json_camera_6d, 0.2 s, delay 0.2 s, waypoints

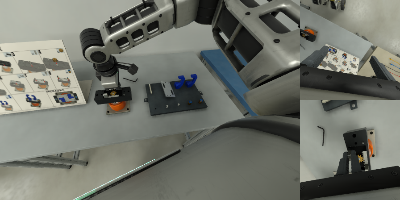R -142 -62 444, -4 33 94, 15 94 -32, 8. L -472 -51 -9, 0 58 81, -92 32 -23, 110. Base. Head -23 54. Camera 457, 0 -58 -81
{"right": {"position": [-0.142, -0.062, 0.444], "rotation": [0.988, -0.127, 0.088, 0.148, 0.937, -0.317], "gripper": 0.008}, "left": {"position": [-0.472, -0.051, -0.009], "rotation": [0.389, 0.749, -0.535, -0.921, 0.317, -0.226], "gripper": 0.110}, "base": [0.000, 0.000, 0.000], "head": [-0.401, 0.950]}

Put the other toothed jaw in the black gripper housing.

{"right": {"position": [-0.142, -0.061, 0.447], "rotation": [0.988, -0.126, 0.089, 0.153, 0.880, -0.449], "gripper": 0.000}, "left": {"position": [-0.472, -0.052, -0.009], "rotation": [0.389, 0.750, -0.535, -0.921, 0.317, -0.226], "gripper": 0.110}, "base": [0.000, 0.000, -0.001], "head": [-0.398, 0.948]}
